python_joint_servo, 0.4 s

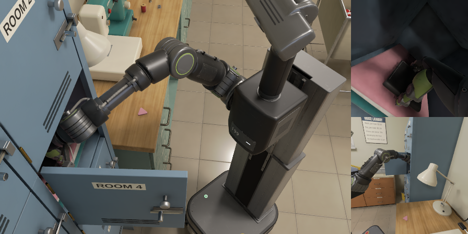R joints 142 9 7 66 -58 -50 70, 659 -274 276, 14 -15 -98, 69 -69 21, 83, tips 15 -6 112, 25 99 110, 6 98 115, -11 98 110, -29 93 93. Torso joints 790. Camera 636 309 1053, -37 -47 -80, -79 62 0
arm.servo_j([2.476, 0.149, 0.116, 1.147, -1.013, -0.872, 1.221])
arm.gripper.move(0.083)
arm.move_thumb(0.015, -0.006, 0.112)
arm.move_index(0.025, 0.099, 0.110)
arm.move_middle(0.006, 0.098, 0.115)
arm.move_ring(-0.011, 0.098, 0.110)
arm.move_little(-0.029, 0.093, 0.093)
torso.move(0.790)

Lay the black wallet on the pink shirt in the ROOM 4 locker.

arm.servo_j([2.478, 0.146, 0.116, 1.147, -1.012, -0.876, 1.222])
arm.move_thumb(0.015, -0.013, 0.109)
arm.move_index(0.025, 0.108, 0.106)
arm.move_middle(0.006, 0.108, 0.111)
arm.move_ring(-0.011, 0.109, 0.106)
arm.move_little(-0.031, 0.104, 0.087)
